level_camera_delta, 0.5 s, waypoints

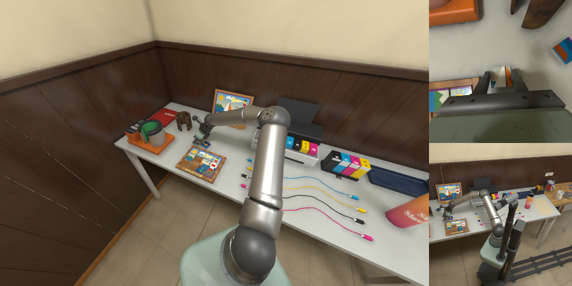R -117 656 684, -44 86 23, 46 0 89, 47. Base. Head -21 45. Camera 678, 0 71 71, 100 0 0

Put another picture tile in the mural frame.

R502469485500515500491 B500500500
